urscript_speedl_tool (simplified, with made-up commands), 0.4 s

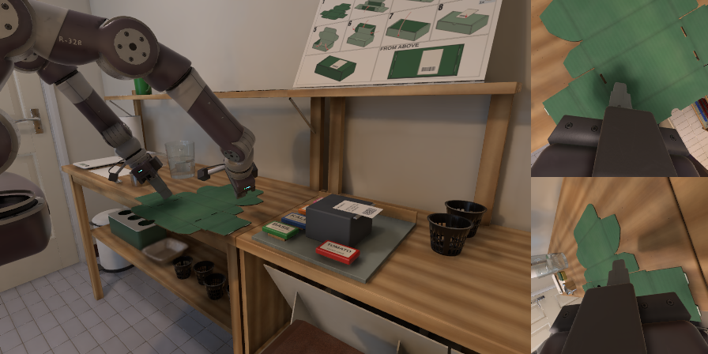R -79 270 807, -7 74 67, 42 63 -65, 0. L -318 295 895, 49 86 13, 17 5 -98, 0. Base. Camera 1134, -1 27 96, 100 3 0

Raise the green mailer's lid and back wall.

right: speedl(in_tool([0.153, -0.003, 0.015, 0.94, -0.41, 0.38]), a=5)
right: rq_move(255)
left: speedl(in_tool([0.018, 0.098, 0.002, -0.74, -0.09, 1.28]), a=5)
left: rq_move(255)
set_base([0.000, 0.000, 0.000])
